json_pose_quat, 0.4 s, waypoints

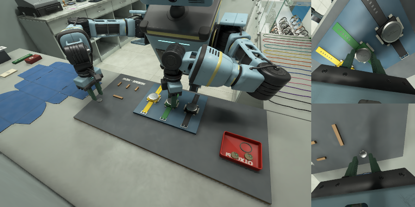R 551 -235 49, 0 1 -100, 100 0 0, 32. L 442 103 47, 0 0 -100, 82 58 0, 46. Base. Camera 869 262 493, -61 -35 -71, -45 89 -5
{"right": {"position": [0.551, -0.235, 0.049], "rotation": [0.004, -0.706, -0.708, 0.000], "gripper": 0.032}, "left": {"position": [0.442, 0.103, 0.047], "rotation": [0.000, 0.461, 0.887, 0.000], "gripper": 0.046}, "base": [0.000, 0.000, 0.000]}

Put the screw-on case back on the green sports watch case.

{"left": {"rotation": [0.000, 0.465, 0.885, 0.000], "gripper": 0.061}}
